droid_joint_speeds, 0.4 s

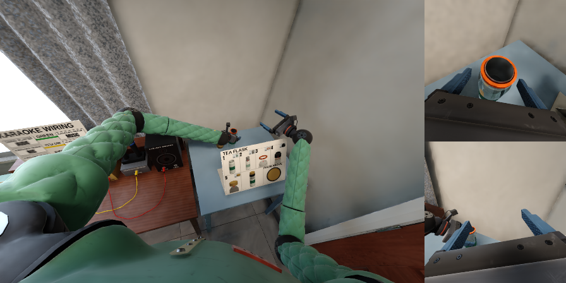R joints 14 4 7 104 68 -58 106, 848 -199 1114, 72 69 -7, 66 -66 35, 110. L joints 68 27 -108 86 0 -37 -87, 894 -5 885, 75 -34 -56, -41 -91 0, 100. Torso joints 900. Base. Camera 143 14 1656, 64 12 -75, 18 -98 0

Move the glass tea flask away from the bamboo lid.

[0.00, 0.00, 0.00, 0.00, 0.00, 0.00, 0.00, 0.00, 0.00, 0.00, 0.00, -0.01, 0.00, 0.01, 0.00, 0.53, 0.000, 0.000, 0.000, 0.000]
